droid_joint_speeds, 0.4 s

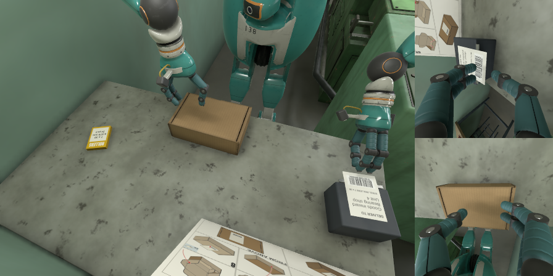R joints 95 54 -71 86 -82 85 -37, 532 -139 973, 0 13 -99, -1 -99 -13, 60, tips 0 -39 145, 12 38 146, -12 38 146. L joints 104 80 -118 117 -152 45 -76, 556 335 897, 70 8 -71, -71 -8 -70, 26, tips 0 22 145, 12 -21 147, -12 -22 147. Torso joints 467. Base. Camera 909 68 1378, -53 -23 -81, -32 94 -5

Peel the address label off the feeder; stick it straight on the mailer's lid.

[0.00, 0.00, 0.00, 0.00, 0.00, 0.00, 0.00, 0.52, 0.000, 0.000, 0.000, 0.000, 0.000, 0.000, 0.000, 0.000, 0.000, -0.05, -0.15, 0.03, -0.27, 0.06, -0.13, -0.04, 0.88, 0.000, 0.006, 0.004, 0.000, -0.004, 0.004, 0.000, -0.004, 0.004, 0.000, 0.000, 0.000, 0.000]
